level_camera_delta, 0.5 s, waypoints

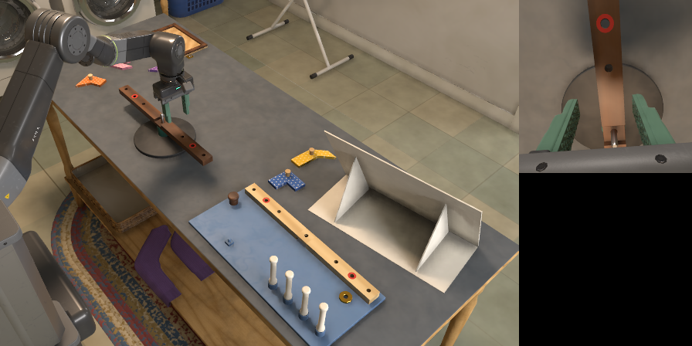R -244 981 1282, 0 100 0, -76 0 -65, 54. Camera 1128, 0 69 72, 100 0 0

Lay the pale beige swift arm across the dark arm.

R643525357500501500500
